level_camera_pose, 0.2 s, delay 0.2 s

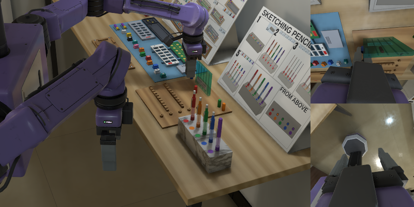R -80 707 866, 0 100 0, -2 0 -100, 94. L 137 904 1527, 0 100 0, 14 0 -99, 10. Base. Camera 953, 1 56 83, 100 -2 0
R480677467500600500498500400094 L534726632500600500514500401010 B500500500

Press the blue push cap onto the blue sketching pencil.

R480677466 L536709614500600500514500401000
